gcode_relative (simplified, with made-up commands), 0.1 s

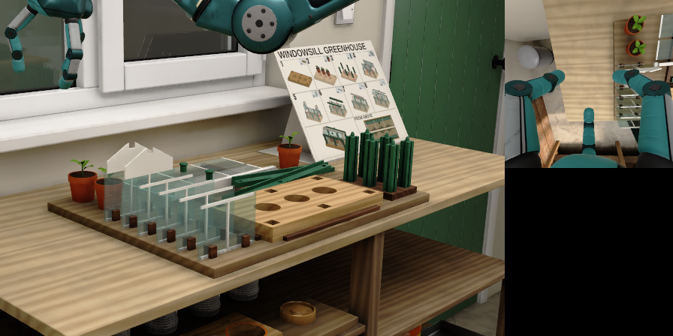R 716 -81 1197, 21 -9 -97, -94 -29 -18, 79, tips 0 -48 153, 41 24 153, -41 24 153. Base. Camera 276 1173 1380, 9 -96 -25, -99 -10 3

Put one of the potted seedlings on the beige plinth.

G91 G1 X0.0 Y-0.4 Z0.0 A0.0 B0.0 C0.0 S79.4
M100 (base) 2.6 -0.1 -3.1
